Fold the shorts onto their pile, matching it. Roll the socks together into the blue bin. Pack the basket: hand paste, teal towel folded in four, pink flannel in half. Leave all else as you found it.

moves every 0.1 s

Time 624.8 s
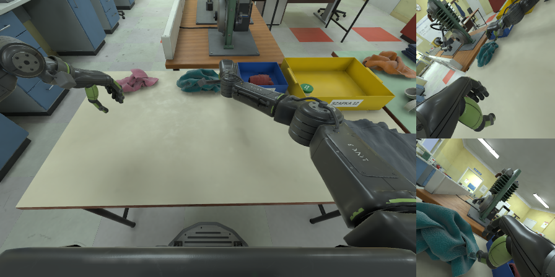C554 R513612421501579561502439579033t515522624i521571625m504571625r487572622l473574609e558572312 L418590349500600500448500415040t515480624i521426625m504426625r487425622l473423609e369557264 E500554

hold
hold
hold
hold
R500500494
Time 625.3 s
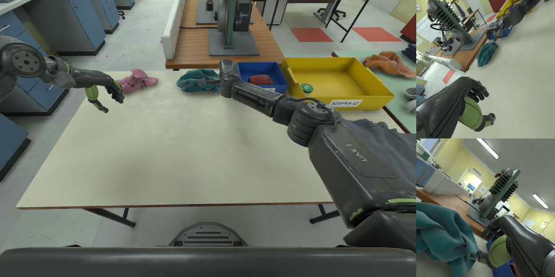C554 R513612421502579562502438579034t515522624i521571625m504572625r487572622l473574609e558572312 L418590349500600500448500415040t515480624i521426625m504426625r487425622l473423609e369557264 E500554

R500501490
R500502491
R499502494
R499503498
R500504500
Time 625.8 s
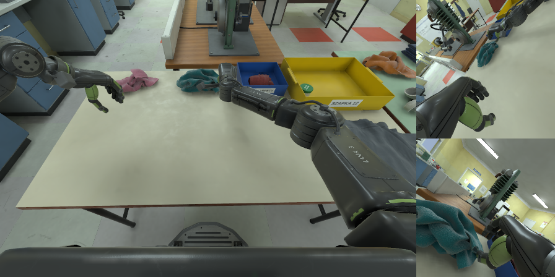C554 R512614418502579562502438579034t515522624i521571625m504572625r487572622l473574609e560574312 L418590349500600500448500415040t515480624i521426625m504426625r487425622l473423609e369557264 E500554

R500503500
hold
hold
hold
R500498501
R500499503
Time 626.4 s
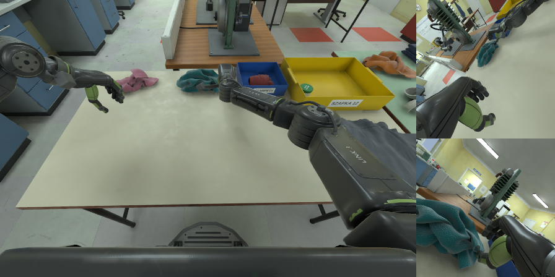C554 R511615419502579562502438579034t515522624i521571625m504572625r487572622l473574609e559574312 L418590349500600500448500415040t515480624i521426625m504426625r487425622l473423609e369557264 E500554

R499499504
R499499505500501500500
R500498505
R500498504
R500499504
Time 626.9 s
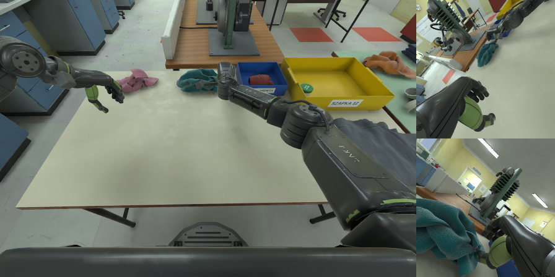C554 R511615422502579561502438579034t515522624i521571625m504572625r487572622l473574609e554574312 L418590349500600500448500415040t515480624i521426625m504426625r487425622l473423609e369557264 E500554

R499499503
R500499502
hold
hold
R501498498
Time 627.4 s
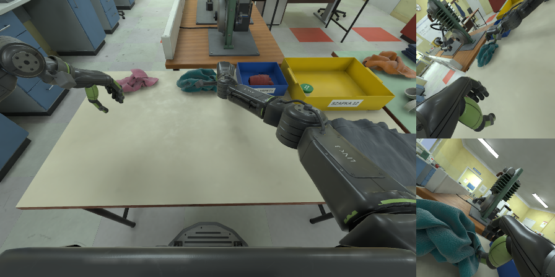C554 R510615423502579562502438579034t515522624i521571625m504572625r487572622l473574609e551574312 L418590349500600500448500415040t515480624i521426625m504426625r487425622l473423609e369557264 E500554

hold
hold
R502499494
R503499489
R504499487
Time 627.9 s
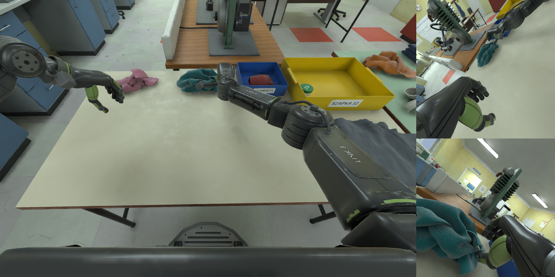C554 R511615420502579562502438579034t515522624i521571625m504572625r487572622l473574609e555574312 L418590349500600500448500415040t515480624i521426625m504426625r487425622l473423609e369557264 E500554

R505499488500499501500
R506500492
R508500496
R508501498
R511501499
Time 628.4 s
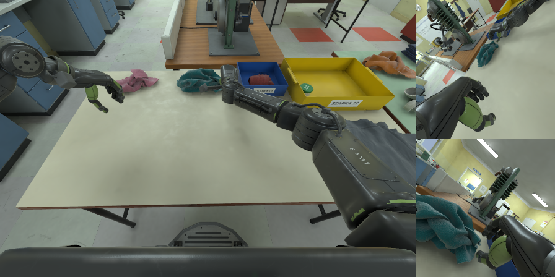C554 R514616417501579562502438579034t515522624i521571625m504572625r487572622l473574609e562576311 L418590349500600500448500415040t515480624i521426625m504426625r487425622l473423609e369557264 E500554

R511501500
R511501501
R508501500
hold
hold
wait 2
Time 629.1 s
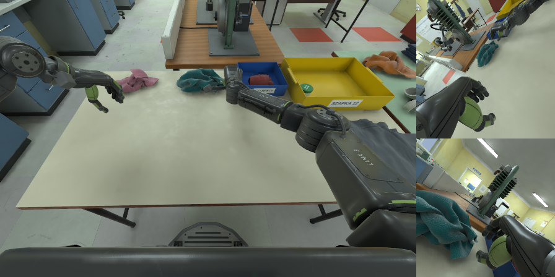C554 R518617418501579561502438579034t515522624i521571625m504572625r487572622l473574609e564576311 L418590349500600500448500415040t515480624i521426625m504426625r487425622l473423609e369557264 E500554

hold
R500499499
hold
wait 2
R501491498498499500500t500497500i500503500m500503500r500503500l500503500e502491503 L511499504501499499500t500498500m500501500r500503499l500503500
R501484497497499500500e506485504 L521500510503497499500t501492499i500503500m500502499
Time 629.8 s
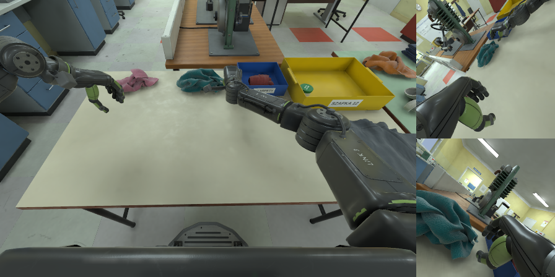C554 R517616418501580561502439580035t515522624i521572625m504572625r487572622l473575609e565575311 L420590350501600500448501414039t515480624i521426625m504426625r487426622l473424609e370557265 E500554

R503479497497499500500 L527501513504496499500t500497500i500500501m500501500
R504481496496499500500 L527502513504496498500t501492499i500503500m500502500r500501500
R504479496496499500500 L529501514504496498500t500499500i500501500m500500501
R504481495496498500500 L529502515504496498500t500494499i500505499m500502500r500501500l500501500
R506482494496498500500 L530502515504496498500t500501501i500501500m500501500
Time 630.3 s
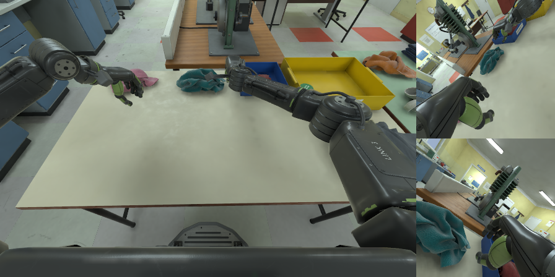C554 R519606416500584555500445584040t515519624i521574625m504575625r487575622l473577609e570567312 L434591358503600507455508411030t516473624i521429625m504427625r488428621l473426609e375561275 E500554

R507483494496498499500 L530503516504496498500t500496499i500503499m500502499
R509483492495497499500 L532503517504495498500t500505501i500500501m500501500
R513483489495496500500 L533503518504494499500m500501500
R517483487495495500500 L533503519504494499500i500499501e522506524
R519484486495495500500 L533503519505494499500e523505523
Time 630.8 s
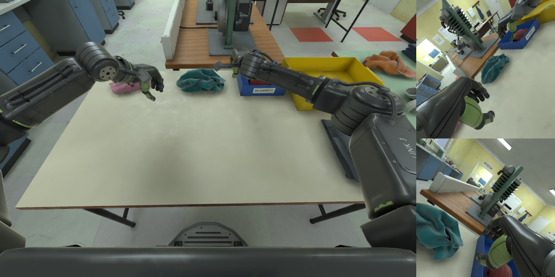C554 R524598411498588547494453588040t515519624i521574625m504575625r487575622l473577609e580560310 L451594369505599514464515408031t515476624i521430626m504429625r488429621l472427609e385565287 E500554

R521484485495496500500 L533503519505494499500
R522487485494496499500e523483490 L533504520505494498500
R523487486494495499500 L533505520505494498500
R523488487495495500500 L533506520504494499500t500499500i500501500r500501500l500501500
R521490489495496500500 L532506519504494499500m500501500
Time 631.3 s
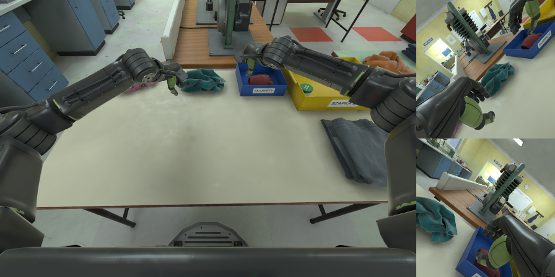C554 R536591404495592538486462591040t515519624i521574625m504575625r487575622l473577609e592552305 L468597381506597523475523406032t515476624i521430626m504429625r488429621l472427609e400569299 E500554

R519492492495496499500 L531506519505494499500
R517493494495495499500 L530507519505495499500
R517495495495494499500 L529508519505497499500
R516494496495494499500 L528509518505497499500e532504511
R515495496495494498500 L527510517504497499500
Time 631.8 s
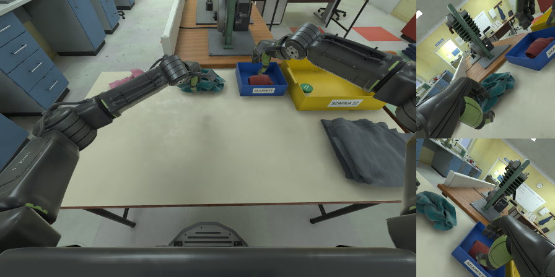C554 R546588401493596528477471593040t515519624i521574625m504575625r487575622l473577609e598548301 L484602392505595531484531406030t515475624i521431626m504430625r488430621l472428609e417573307 E500554

R513496496495494498500 L526510517504497499500
R513496497496494499500 L525512516504497499500
R513496498496495499500 L524512516504497499500
R512497498496495498500e499496500 L522512515504498500500
R510497499496495498500 L520511514504498500500
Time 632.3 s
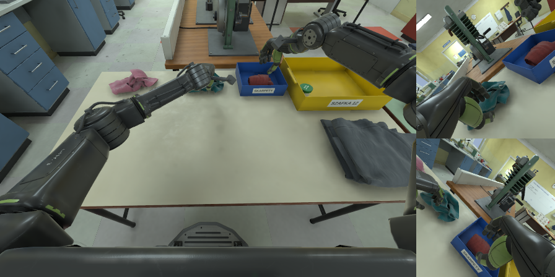C554 R553588399493598519466480592040t515519624i521574625m504575625r487575622l473577609e599547300 L498608402504593537489537408030t515475624i521431626m504430625r488430621l472428609e435576310 E500554

R508497499497496499500 L518510512504498499500
R504499499498497500500 L511506506
hold
hold
L498498499
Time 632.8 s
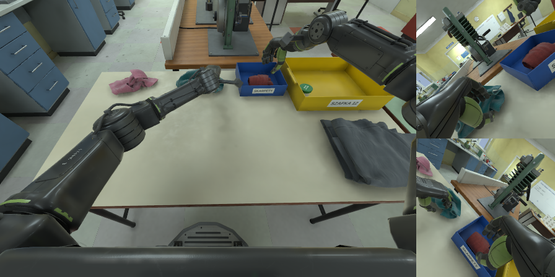C554 R555588399493598516462483591040t515519624i521574625m504575625r487575622l473577609e598547300 L503611406504591540491541409030t515475624i521431626m504430625r488430621l472428609e443577310 E500554

hold
hold
hold
L498498499
R498498498 L497498499
hold
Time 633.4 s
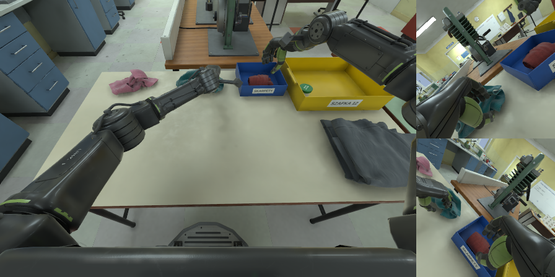C554 R555588399493598516462483591040t515519624i521574625m504575625r487575622l473577609e598547300 L503611406504591541491541409030t515475624i521431626m504430625r488430621l472428609e443577310 E500554

hold
hold
L497499498500499500500
L494499499 B500500497
L490498499500499500500 B500499494
L486498499500498500500 B500498491
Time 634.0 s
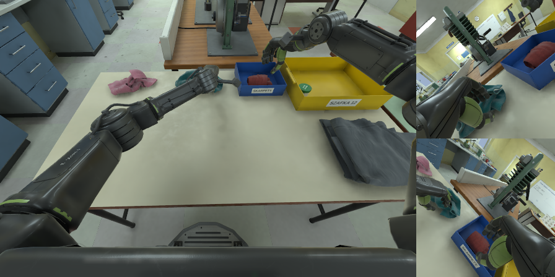C554 R555587399493598516462483591040t515519624i521574625m504575625r487575622l473577609e598547300 L501611406504591540492541409030t515475624i521431626m504430625r488430621l472428609e441577310 E500554

L481499499500497500500 B500498488
L478499499500497500500 B500498485
L474499499500497500500e481500499 B500497483
L472499498500496500500e480499499 B500496481
L470499498500496500500 B500496480
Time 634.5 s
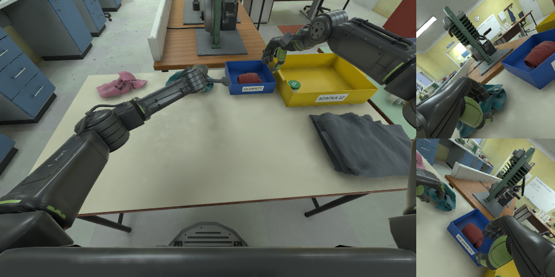C554 R555587399493598516462483591040t515519624i521574625m504575625r487575622l473577609e599547300 L488611406501591541498541409030t515475624i521431626m504430625r488430621l472428609e432577309 E500554

L469498497500496500500 B500497478
L466499497500495500500 B500497478
L466499496500495500500 B500496477
L466499496500495500500 B500496478
L470498495500496500500 B500496478
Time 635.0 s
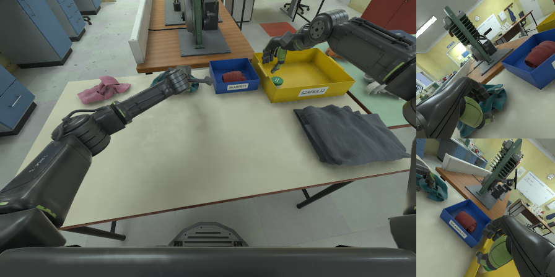C554 R555587399493598516462483591040t515519624i521574625m504575625r487575622l473577609e599547300 L471611405497591541505541409030t515475624i521431626m504430625r488430621l472428609e420579306 E500554

L470499495500496500500e481498494 B500496479
L472499495500496500500e482497494 B499497480
L475498495500496500500 B499497483
L478499495500497500500 B500497485
L481499496500498500500 B500498487
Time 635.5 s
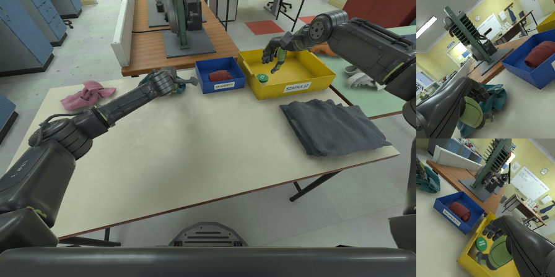C554 R555587399493598516462483591040t515519624i521574625m504575625r487575622l473577609e599547300 L457611402495591540512541409030t515475624i521431626m504430625r488430621l472428609e411579302 E500554

L486499497500498500500 B500499490
L490499497 B500499493
L494499498
hold
hold
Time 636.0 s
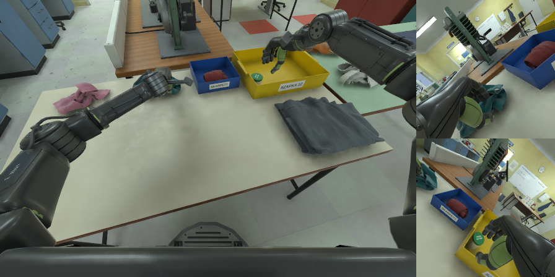C554 R555587399493598516462483591040t515519624i521574625m504575625r487575622l473577609e599547300 L453611401494591540513541410030t515475624i521431626m504430625r488430621l472428609e408579301 E500554

L500502505495499499500t500498500i500502500r500503500l500503500
L501505511489498498500t500493499i500505499m500502500
L501507514486498498500t500497499i500503499m500501500
L501510513486498498500t500492498i500505499m500503500
L500511513486498498500t499500500i500501500m500501500r500505500l500505500
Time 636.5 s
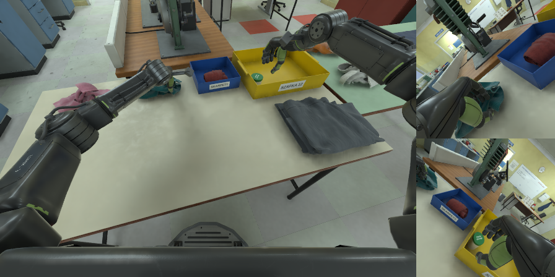C554 R555587399493598516462483591040t515519624i521574625m504575625r487575622l473577609e598547300 L453615406496597522517523404022t516470623i521435625m504432625r488433621l472431609e417575306 E500554

L499513512486498498500t500494499i500503500m500502500
L499515510488498498500t500504501i500498500m500499500r500502500l500502500
L498515508491498498500t500504501m500500501r500497500l500497500
L498511503495498499500
Li500498501m500497502r500495501
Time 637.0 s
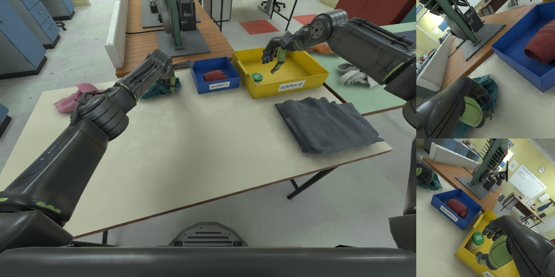C554 R555587399493598516462482591040t515519624i521574625m504575625r487575622l473577609e598547301 L453621412499600504521504402021t515472624i521435625m504437624r488436620l472432609e435569312 E500554

hold
Lm500495503r500495502
Lm500494503
Lr500495502
Li500498500m500493503r499495501
hold
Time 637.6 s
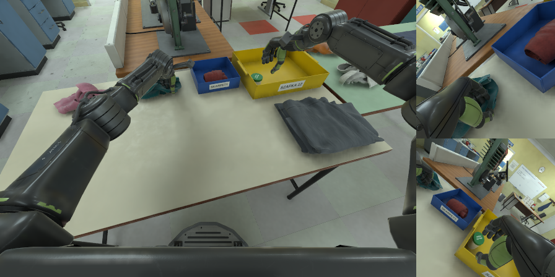C554 R555587400493598516462483591040t515519624i521574625m504575625r487575622l473577609e598547301 L453620412499600504521504402023t515473624i521434625m504435624r488434621l472431609e436569313 E500554

L498504498499499501500m500493503r499495501
L499500498499499504500m500493504
L500499498500498507500
L501499498502497509500i500501500
L503500497503496509500r500499500
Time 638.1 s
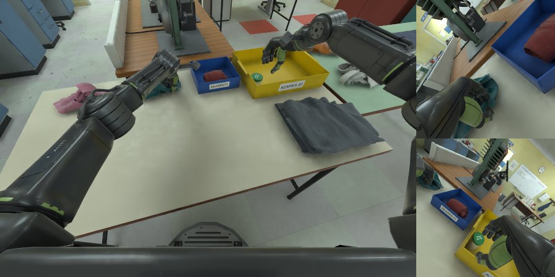C554 R555587399493598516462483591040t515519624i521574625m504575625r487575622l473577609e598547300 L454619412487599505524508403026t515473624i521433625m504431627r487429622l472431609e439568312 E500554

L504502497503496509500r500501500
L504504497502496509500m500498500r500503499
L503504497502497508500m500499500
L502505497502498505500m500501499r500503499
L500508497m500502499
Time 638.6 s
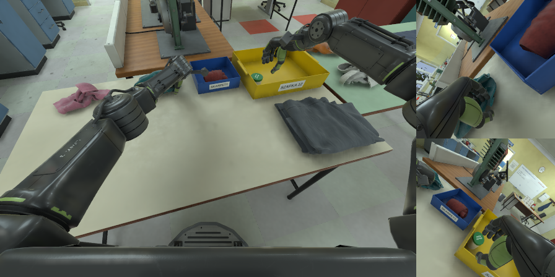C554 R555587399493598516462483591040t515519624i521574625m504575625r487575622l473577609e598547300 L456621411474596508528515405026t515473624i521434625m504430627r487433621l472431609e447568312 E500554

L499508498m500503499
L498506497
Lm501503499
Lm501504499
hold
Lm501504500
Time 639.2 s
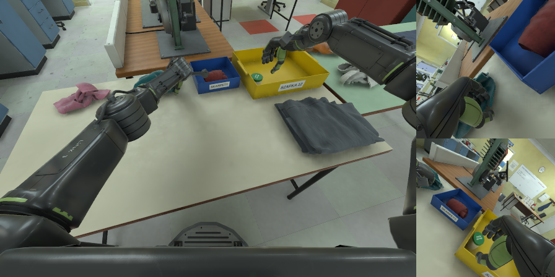C554 R555587399493598516462483591040t515519624i521574625m504575625r487575622l473577609e598547301 L456622412474596508527515405025t515473624i521434625m504432625r487433621l472431609e449568312 E500554

Lm501504500
Lm501504500r501500501
L498504497500500500500i500499500m500504500
L498504497503500500500r501499501
L499505496506500501500r500499500
L499505495507500501500i500498501
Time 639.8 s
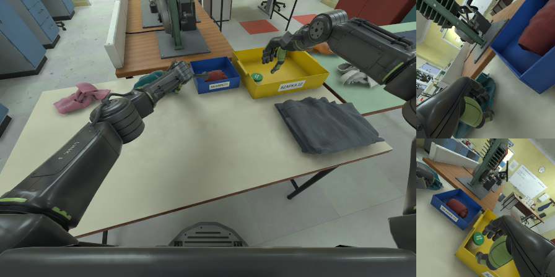C554 R555587399493598516462483591040t515519624i521574625m504575625r487575622l473577609e598547301 L456622412472595514527522406024t515473624i521434625m504433626r488433622l472431609e444571312 E500554

L499505495507500501500m500504499
L499505495507500501500
L498506496506500501500
L498506497504500501500
hold
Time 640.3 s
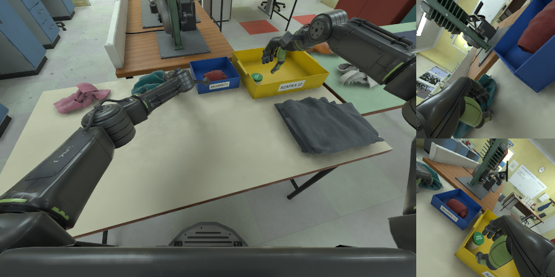C554 R555587400493598516462483591040t515519624i521574625m504575625r487575622l473577609e598547301 L456623411470592524526532409022t514471624i521433626m504435625r488433622l472431609e438574311 E500554

Lt502502501i500501499
Lt502503501m500501499
Li500502500m500501500r500504500l500504500
L496506500501499499500t502497500i500504500m500501500r500507500l500507500
L495506500502499500500t502492499i500507499m500503500
L496507500502499500500t503486496i500509497m500504499r500505500
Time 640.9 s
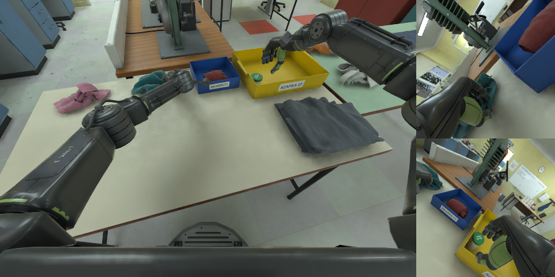C554 R555587400493598516462483591040t515519624i521574625m504575625r487575622l473577609e598547301 L456623412469592525526533409013t515465623i521437625m504438624r488439622l472438609e438574311 E500554

L497506500502499500500t502492498i500506498r500504500l500503500e502500499
L498504499502500500500t501491497i500508498m500504499
L498504498502500500500
Lt501493498r500502499l500501500
L498504498501500500500i499506498m500502500r500502500l500502500
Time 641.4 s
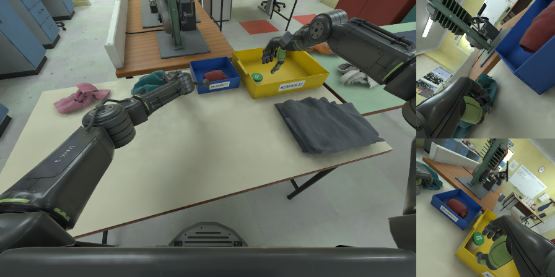C554 R555587399493598516462483591040t515519624i521574625m504575625r487575622l473577609e598547301 L455623412469591528527536411000t516456620i521442624m504441623r488442622l472440609e438574311 E500554

L498504498501500500500m500502500r500502500
L498504498501500500500t500497499i500506498m500503500r500502500l500502500
L498504498501500500500r500502500
L499504498501500500500t500497499i500505499l500501500
Lr500502500l500501500
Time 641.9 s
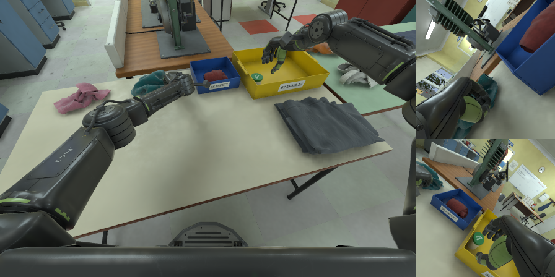C554 R555587399493598516462483591040t515519624i521574625m504575625r487575622l473577609e598547301 L455623413468590530526539412000t516454620i521445623m504443623r487444622l472443609e438575311 E500554

Lm500502500
Lt501497499i500505499l500502500
Lm500503500r500502500
hold
Lt501496499l501501500
L498505498i499506498m501503500r500502499
Ll500501500
L499503497500500499500t501495498r500502499l500501500
L498494493501503497500i500506498m500503499r500502500l500501500
